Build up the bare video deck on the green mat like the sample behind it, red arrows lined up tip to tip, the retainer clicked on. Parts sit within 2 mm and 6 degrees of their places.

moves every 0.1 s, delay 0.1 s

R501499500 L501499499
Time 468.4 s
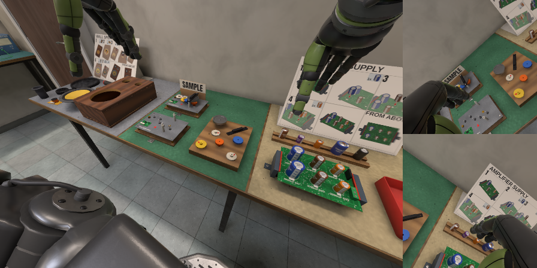C542 R551539319501600499553500585096t515488623i521606624m504606625r487607622l472604602e595509248 L458524324500600500448500415096t515512623i521394624m504394625r487393622l472396602e390519275 E532542

B500502500
R501500499 L501499500 B500506500
B500513501
B501519502
B501526502
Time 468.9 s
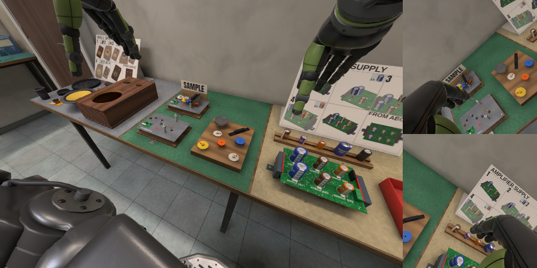C542 R551539319501600500553500585096t515488623i521606624m504606625r487607622l472604602e594509249 L457524325500600500448500415096t515512623i521394624m504394625r487393622l472396602e389520276 E532542

B501531502
B501536502
B501542503
B501547503
B501550503
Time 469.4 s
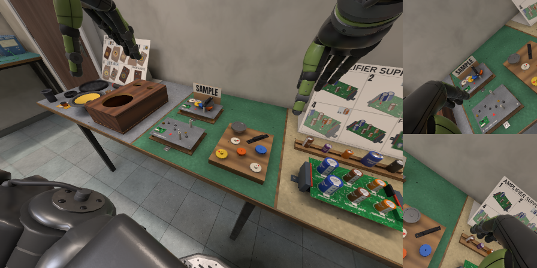C542 R551540319501600500553500585096t515488623i521606624m504606625r487607622l472604602e594509249 L457524325500600500448500415096t515512623i521394624m504394625r487393622l472396602e389519275 E532542

B501553504
B501557504
B502560504
B502562504
B501562504
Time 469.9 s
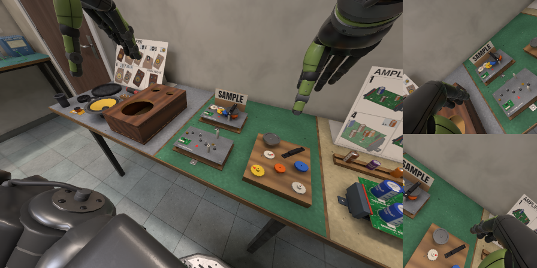C542 R551540319501600499553500585096t515488623i521606624m504606625r487607622l472604602e594509249 L457524325500600500448500415096t515512623i521394624m504394625r487393622l472396602e390519275 E532542

B501562504
B502563504
B502563504
B501560504
B501558504
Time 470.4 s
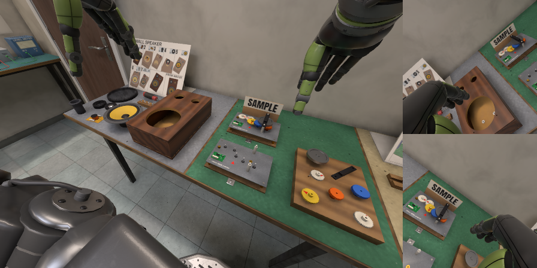C542 R551540319501600499553500585096t515488623i521606624m504606625r487607622l472604602e595509248 L458524324500600500448500415096t515512623i521394624m504394625r487393622l472396602e390519274 E532542

B501556504
B501553504
B501548503
B502544503
B501540503
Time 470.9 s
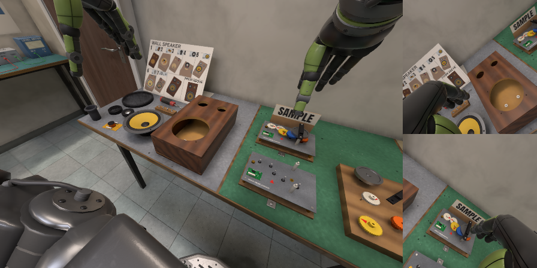C542 R552539319501600499553500585096t515488623i521606624m504606625r487607622l472604602e596509248 L458524324500600500448500415096t515512623i521394624m504394625r487393622l472396602e391519275 E532542

B501535502
B501528501
B501522502
B500516502
B500510501
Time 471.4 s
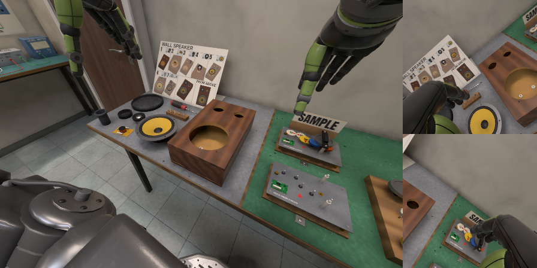C542 R552540318501600499553500585096t515488623i521606624m504606625r487607622l472604602e596509247 L458524324500600500448500415096t515512623i521394624m504394625r487393622l472396602e391519274 E532542

hold
hold
hold
E493500
E472500
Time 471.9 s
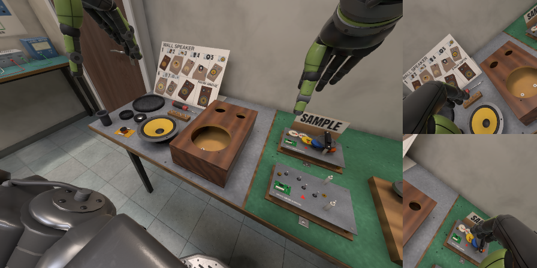C542 R551540319501600500552500585096t515488623i521606624m504606625r487607622l472604602e594509249 L457524324500600500449500414096t515512623i521394624m504394625r487393622l472396602e389519274 E532542

E442500
E409501
E381501
E364501
E357500
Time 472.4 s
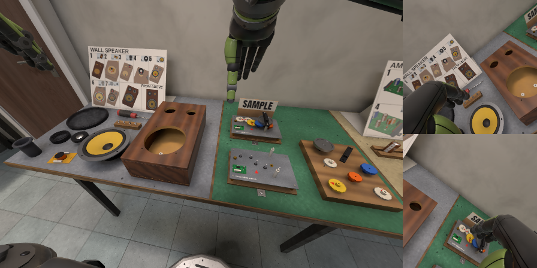C542 R503539332501600500506500600096t515488623i521606624m504606625r487607622l472604602e575509291 L418524292500600500495500400096t515512623i521394624m504394625r487393622l472396602e382519216 E504542

E363500
E382501
E410501
E445500
hold
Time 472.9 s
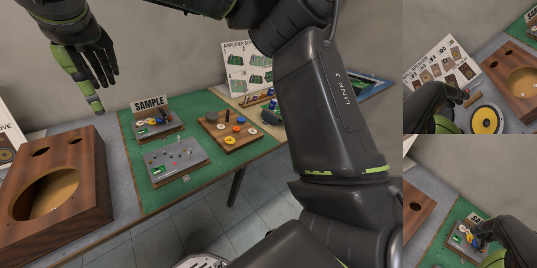C542 R445539315501600500448500586096t515488623i521606624m504606625r487607622l472604602e527509322 L397524234500600500553500415096t515512623i521394624m504394625r487393622l472396602e411519151 E469542

hold
hold
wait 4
Ri499500500m500495500r500499500
Ri497500500m500471496r500482501l500495503
Ri495500500m501447477r501452490l503467506
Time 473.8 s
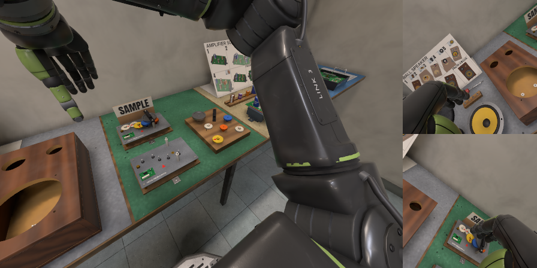C542 R442539313501600500445500584096t515488623i520606624m504602625r487605622l472604602e524509323 L397524230500600500556500417096t515512623i521394624m504394625r487393622l472396602e414519148 E467542

Rm502448460r502438461l507440489
Ri497500500m502470456r502458450l507444460
Rr501484463l502472455
Rm500499489r501498481l501495473
Rm500499497l501500492
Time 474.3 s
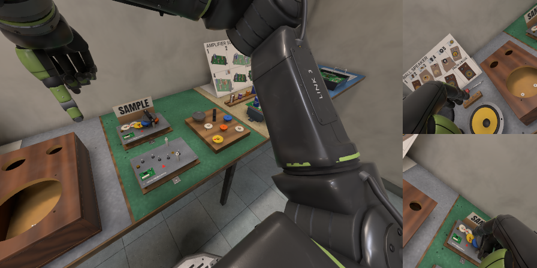C542 R442539313501600500445500584072t515488623i515605624m506544576r490540573l478538566e524509323 L397524230500600500556500417096t515512623i521394624m504394625r487393622l472396602e414519148 E467542

R501500501t500504501i500493501r500500495l501500495
R505502505500503500500t500512501i500484500l500501496
R510505510500508500500t500514501i500485497
R520510518500516500500t500512498i500487489
R528515526500523500500t500510493i501488484e517497503
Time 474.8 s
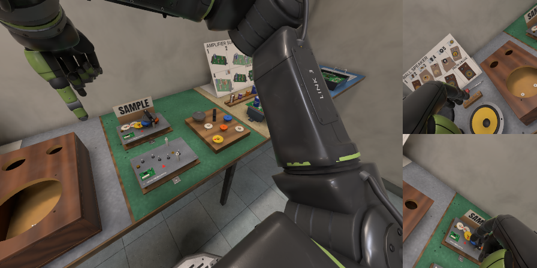C542 R445541316501600500453500588050t515501624i515588623m506543575r490540566l478539559e527509324 L397524230500600500556500417096t515512623i521394624m504394625r487393622l472396602e414519148 E467542

R532517529500526500500t500512484i501489487e520493499
R532517529500526500500t500510485i501490494e520492497
R532519529500526500500t501511489i501490498e518492496
R531519529500526500500t501511496i500495500e516490493
R531519529500526499500t501510499i500495500e512495496
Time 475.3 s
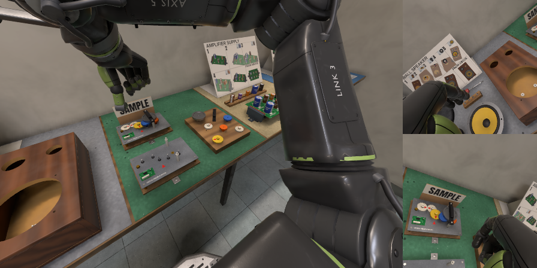C542 R462552332500600500500500600023t516518607i517570608m506543575r490540566l478539559e538505323 L397524230500600500556500417096t515512623i521394624m504394625r487393622l472396602e413519148 E467542

R532520530500526499500t500500499i500499499e510498499
R532521530500526500500t500502498i501494497m500500498r500500498l501500498e509498499
R531521529500526500500t500499500i500498500m500501500r501500500l501500500e507502502
R531522529500526499500t500503500r500500501
R531523529500526499500t501504501m500500501l500500501
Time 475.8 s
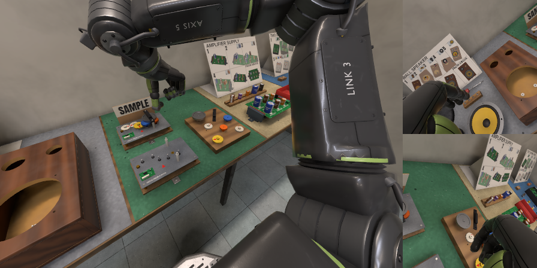C542 R479563348500600500549500587015t517524606i518565607m506543574r490540565l479539559e543506324 L397524230500600500556500417096t515512623i521394624m504394625r487393622l472396602e413519148 E467542

R531524529500525500500t501504499i501496499m500500499r500500499
R530525528500525500500t501502500i500499500m500500501r500501500
R530527528500525500500i500501500m500500501r500501500
R530528527500525500500t500500501m500500501r500500501
R529531527500524500500
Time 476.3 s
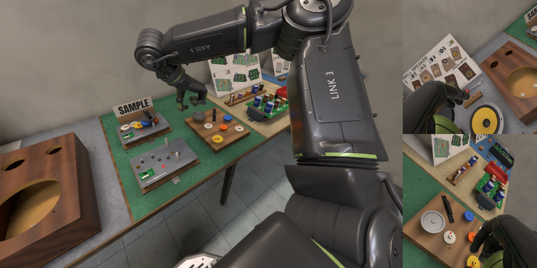C542 R496577363500600499584500554011t518528606i518565607m506543575r490541566l479539559e547515331 L397524230500600500556500417096t515512623i521394624m504394625r487393622l472396602e413519148 E467542

R527533525500522499500
R523534521500519499500
R517533516501515500500
R511526509501509500500
R504517504500503500500
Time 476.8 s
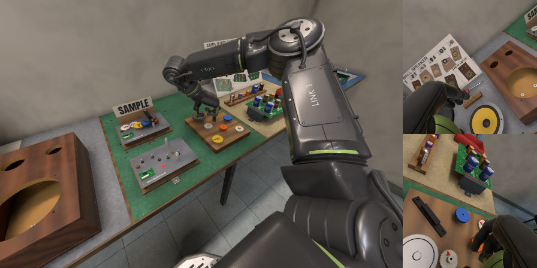C542 R508596374501600499598499521011t518528607i518566607m506543575r490540566l479539560e547526336 L397524230500600500556500417096t515512623i521394624m504394625r487393622l472396602e413519148 E467542

R501508501
hold
hold
hold
hold
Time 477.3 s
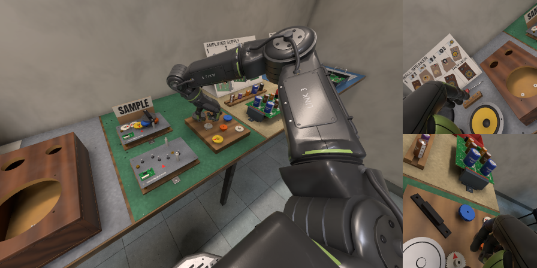C542 R509599375501600499598499520011t518528607i518566607m506543575r490540566l479539560e547527337 L397524230500600500556500417096t515512623i521394624m504394625r487393622l472396602e413519148 E467542

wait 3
R500505501
R500512503
R500515502
R500513501
R500509500
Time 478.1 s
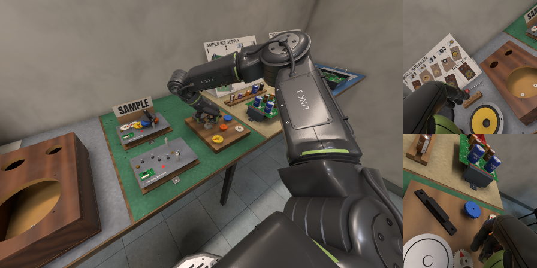C542 R508604375501600499598499520011t518528607i518566607m506543575r490540566l479539560e546530338 L397524230500600500556500417096t515512623i521394624m504394625r487393622l472396602e413519148 E467542

R500505500
R500502500501500501500
hold
hold
Rt500505500i500495501
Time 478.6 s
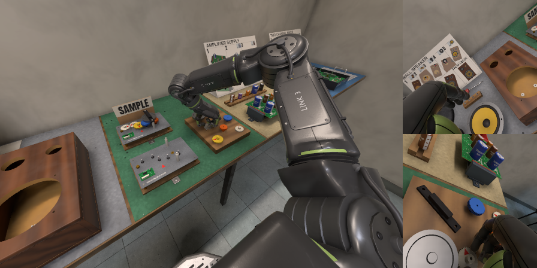C542 R508606375500600500598500520011t518528607i518566607m506543575r490540566l479539560e546530339 L397524230500600500556500417096t515512623i521394624m504394625r487393622l472396602e413519148 E467542

hold
Ri501495500
Ri501494500
Rt500501500
Rt500502500i500496500
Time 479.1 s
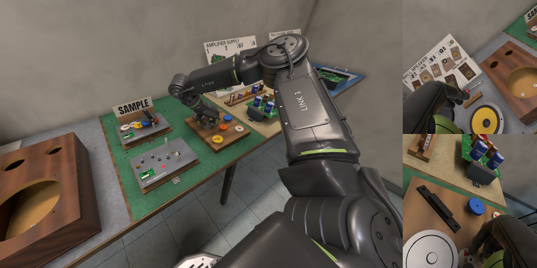C542 R508606375500600500598500520002t518533607i519558609m506543575r490540566l479539560e546530339 L397524230500600500556500417096t515512623i521394624m504394625r487393622l472396602e413519148 E467542

Rt500503499i500498499
Rt500500499i500497498m500500499r500500499
Rt500502498i501495497m500500497r500500497l500500498
Rl501500497
Rt501504498i501495498m500500497r500500497
Rt500502499i500497499m500500497r500500497l501500497
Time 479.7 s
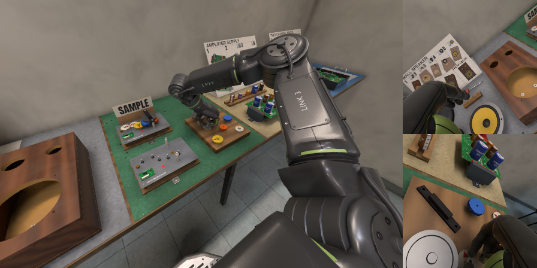C542 R508606375500600500598500520001t517534606i519556608m506543572r490540564l479539557e546530339 L397524230500600500556500417096t515512623i521394624m504394625r487393622l472396602e413519148 E467542

Rm500500497r500500497
R500497500m500500497
R500493500r500501498l500501499
R501486500
R501481500
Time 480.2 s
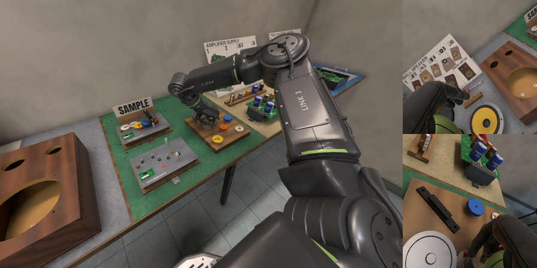C542 R508604375500600500598500520001t518534606i518556608m506544568r490540560l479540554e546529338 L397524230500600500556500417096t515512623i521394624m504394625r487393622l472396602e413519148 E467542

R501487500
R500495500
hold
hold
R500491500
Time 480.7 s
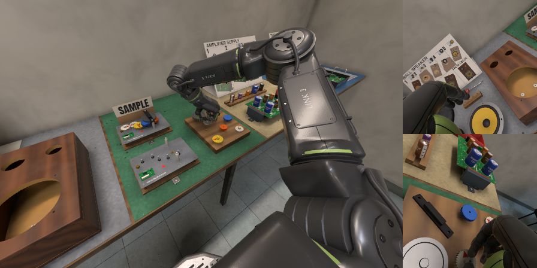C542 R508599375500600500598500520001t518534606i518556608m506544567r490541560l479540554e547528337 L397524230500600500556500417096t515512623i521394624m504394625r487393622l472396602e413519148 E467542

R497480497500501500500
R487467488499503500500
R475460478498505500500e481480490
R464469469498506500500i501496498
R457484462498508500500t500503499m500501499r499501499l500500499
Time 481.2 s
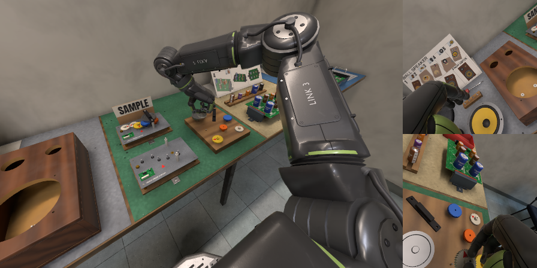C542 R498584366500600498599501513001t518534606i518556608m506544567r490541560l479540554e539520334 L397524230500600500556500417096t515512623i521394624m504394625r487393622l472396602e413519148 E467542

R454497460497509500500t500504498i501495497m500501498l500501499
R454504461497508500500i501494497m500500497r500501498l500501498
R454510461497508500500t501505497m500500497r500501498e457506492
R456514461497509501500t501506497i501493496r500501498l500501498e458507490
R457518462498509501500r500501498
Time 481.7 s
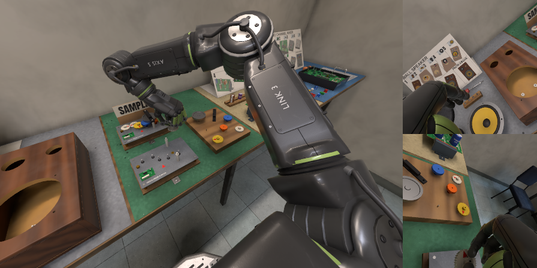C542 R472587344499600494600500497001t518534606i518556608m506544564r490542557l478542552e517522329 L397524230500600500556500417096t515512623i521394624m504394625r487393622l472396602e414519148 E467542

R458521463498508501500m500501499
R463521467498507501500
R469520473498506502500
R480517482498504502500
R490512491
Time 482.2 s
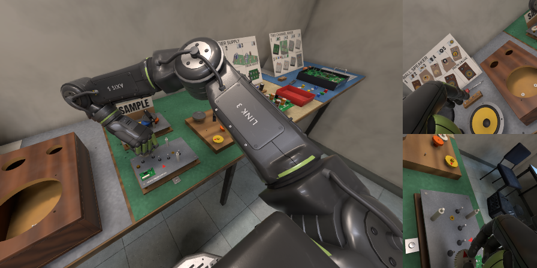C542 R454598327497600492599501484002t518534606i518556608m506545563r490543556l478542551e500531324 L397524230500600500556500417096t515512623i521394624m504394625r487393622l472396602e414519148 E467542

R497506497t500505498i501494497
Rt500503499i501496498
R501499500t500502499i501497498m500499502r500500501l501499501
Rm500499503r500499502l501499502
Rr500499502
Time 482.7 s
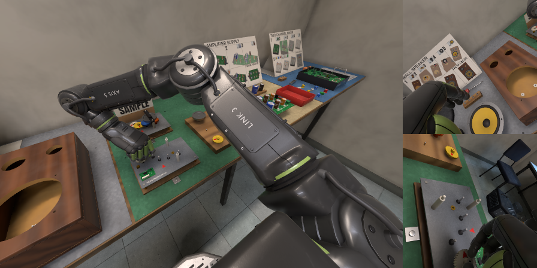C542 R452599326497600491599502484001t518534607i519556608m506544565r490542557l479541552e499532324 L397524230500600500556500417096t515512623i521394624m504394625r487393622l472396602e414519148 E467542

R501501501500500502500m500500502r500499502l500499502
R502503500500500504500
R502503500
R501502500
R500502500
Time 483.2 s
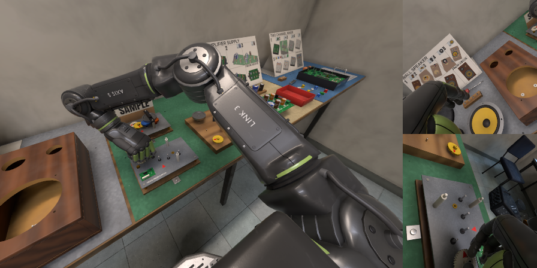C542 R452601326493599491599505484001t518534607i519556608m506544566r490541559l478540554e500532325 L397524230500600500556500417096t515512623i521394624m504394625r487393622l472396602e414519148 E467542

R501502500
R501502501
R501502501
R501501500
R501500500
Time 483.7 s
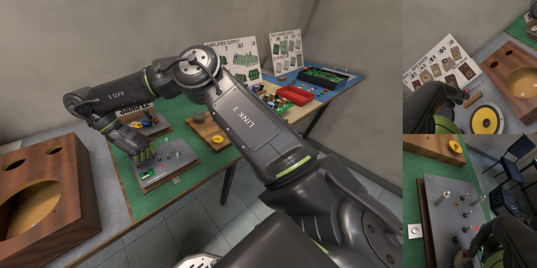C542 R452602326493599491599505484001t518534607i519556608m506544566r490541559l478540554e500533325 L397524230500600500556500417096t515512623i521394624m504394625r487393622l472396602e414519148 E467542

hold
hold
R501503500498502500500
R501506500496504500500
R501505501
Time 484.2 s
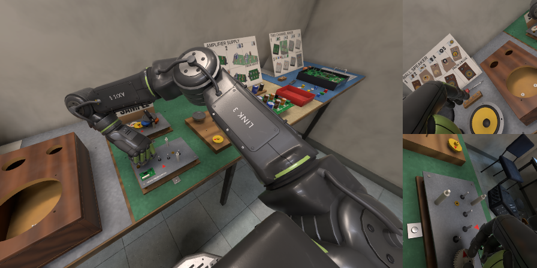C542 R452604326493599489598505481001t518534607i519556608m506544566r490541559l478540554e500535326 L397524230500600500556500417096t515512623i521394624m504394625r487393622l472396602e414519148 E467542

R501503500i500498499
Rt500501500i500499500
Rt500499500i500501500
Rt500496500i500503500
Rt500494500i500506500
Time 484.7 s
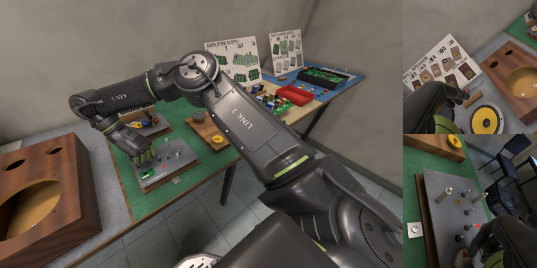C542 R452604326493599488598505481003t518532606i519557608m506544566r490541559l478540554e500535326 L397524230500600500556500417096t515512623i521394624m504394625r487393622l472396602e414519148 E467542

Rt500494502i499507500m500499503r500500502l500500502
Rt500499500m500499505r500500503
Rm500500506r500500504
R501498501t500500499i499502500l500500502
R502491501m500500503
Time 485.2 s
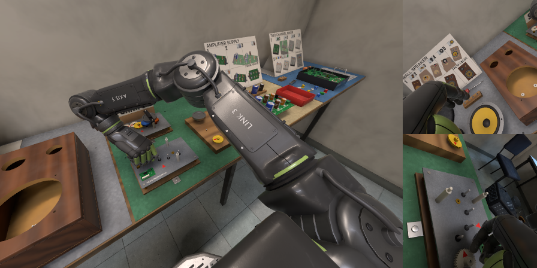C542 R452604326493599488598505481010t518529607i518564608m506544573r490541563l478540556e500535326 L397524230500600500556500417096t515512623i521394624m504394625r487393622l472396602e414519148 E467542

R506484503r500500502l500500502
R522480510501502500500e520483506
R540480518502503499500e535479512
R549485524502504499500r500499501l501500501e543481514
R551491525501504499500
